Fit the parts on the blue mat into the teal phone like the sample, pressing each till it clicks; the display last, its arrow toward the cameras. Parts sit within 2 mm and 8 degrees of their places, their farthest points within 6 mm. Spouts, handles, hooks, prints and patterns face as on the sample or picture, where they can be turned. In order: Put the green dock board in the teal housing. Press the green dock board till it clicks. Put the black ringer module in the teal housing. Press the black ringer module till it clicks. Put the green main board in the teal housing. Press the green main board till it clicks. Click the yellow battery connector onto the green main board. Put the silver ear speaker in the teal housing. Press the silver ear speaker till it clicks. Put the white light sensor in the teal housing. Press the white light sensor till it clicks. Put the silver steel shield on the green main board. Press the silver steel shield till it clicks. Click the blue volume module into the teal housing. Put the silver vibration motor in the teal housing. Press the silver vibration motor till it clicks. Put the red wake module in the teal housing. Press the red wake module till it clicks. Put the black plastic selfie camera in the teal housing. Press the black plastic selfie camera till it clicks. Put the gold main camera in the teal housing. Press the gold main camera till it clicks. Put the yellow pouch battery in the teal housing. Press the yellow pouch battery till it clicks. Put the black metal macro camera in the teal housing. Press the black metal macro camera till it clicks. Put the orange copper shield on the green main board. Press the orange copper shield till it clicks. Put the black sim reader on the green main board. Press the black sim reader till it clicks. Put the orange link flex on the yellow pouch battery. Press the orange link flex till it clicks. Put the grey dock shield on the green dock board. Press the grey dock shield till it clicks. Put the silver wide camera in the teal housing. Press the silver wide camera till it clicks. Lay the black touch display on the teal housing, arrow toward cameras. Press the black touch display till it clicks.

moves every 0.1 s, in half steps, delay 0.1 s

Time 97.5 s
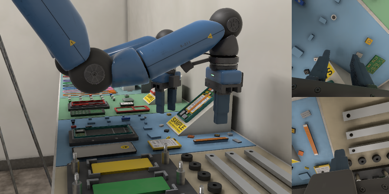C513 R545559438500600500522500403000e471524418 L518572513499600499575501566044e440528512

L567500541500532500500
L560504536500528500500
L544506527500522498500
L529506516500514498500
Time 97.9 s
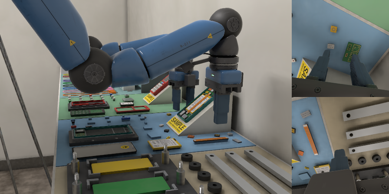C513 R545559438500600500522500403000e471524418 L533573521499600500589501546044e454520516

L514502507
L504500502
hold
hold
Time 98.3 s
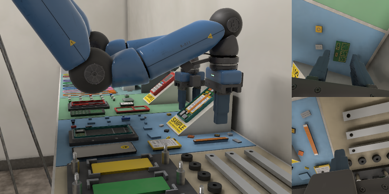C513 R545559438500600500522500403000e471524419 L537574524500600500592500540044e458517517

L500514502500502500500
L500528502
L500530502
L500522500
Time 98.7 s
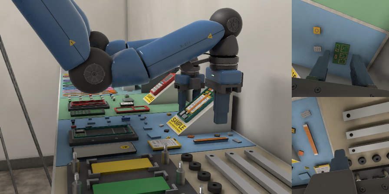C513 R545559438500600500522500403000e471524418 L537577524500600500592500539044e458517517

L500512500
L500506500
L500502500
hold
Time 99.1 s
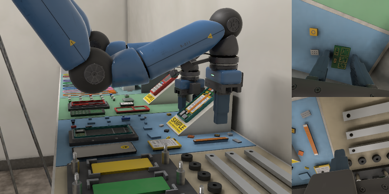C513 R545559438500600500522500403000e471524418 L537580524500600500592500539044e458517517

L500500500500500500460
L500500500500500500460
L500500500500500500460
hold
L498500500500500500468
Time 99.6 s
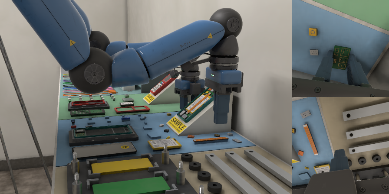C513 R545559438500600500522500403000e471524418 L537580524500600500592500539032e458517517

hold
L500496500
L500480500
L496464498
L480464495
